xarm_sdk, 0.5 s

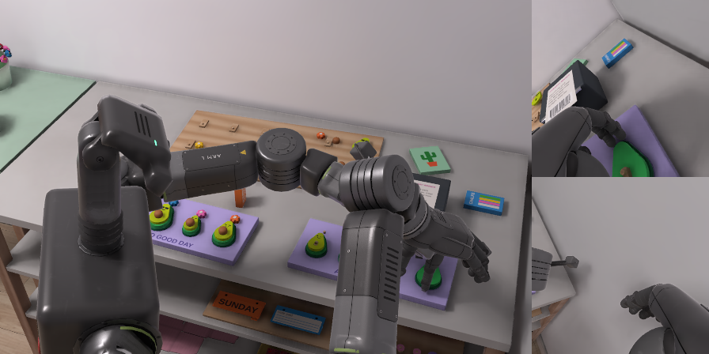R 519 -178 327, 0 0 -100, 100 0 0, 96, tips 15 -12 123, 21 106 124, 4 106 125, -13 107 122, -28 104 102. L 658 62 38, 0 0 -100, -57 -82 0, 69, tips 15 -5 125, 24 -88 126, 6 -89 125, -10 -40 62, -22 -40 56. Base. Camera 173 -760 1034, 14 76 -63, 98 -21 -3
right.set_servo_cartesian([519.1, -178.2, 327.5, -179.9, 0.0, 90.0])
right.set_gripper_position(850)
right.move_thumb(14.9, -12.0, 123.1)
right.move_index(21.1, 105.6, 124.2)
right.move_middle(3.9, 106.3, 125.3)
right.move_ring(-12.5, 106.7, 121.6)
right.move_little(-28.2, 104.4, 102.2)
left.set_servo_cartesian([657.7, 61.7, 38.1, 179.9, 0.0, -34.9])
left.set_gripper_position(608)
left.move_thumb(14.8, -4.9, 124.6)
left.move_index(24.2, -88.5, 125.6)
left.move_middle(5.7, -88.7, 125.4)
left.move_ring(-9.8, -40.3, 62.2)
left.move_little(-21.6, -39.8, 55.7)
base.move(0.0, 0.0, 0.0)

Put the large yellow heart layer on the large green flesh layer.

right.set_servo_cartesian([519.1, -178.1, 327.5, -179.9, 0.0, 90.0])
left.set_servo_cartesian([657.8, 64.9, 66.5, 179.9, 0.0, -34.9])
left.set_gripper_position(610)
left.move_thumb(14.8, -5.4, 124.5)
left.move_index(24.3, -87.9, 125.6)
left.move_middle(6.6, -88.7, 125.4)
left.move_ring(-9.8, -40.6, 64.9)
left.move_little(-21.4, -39.7, 58.5)
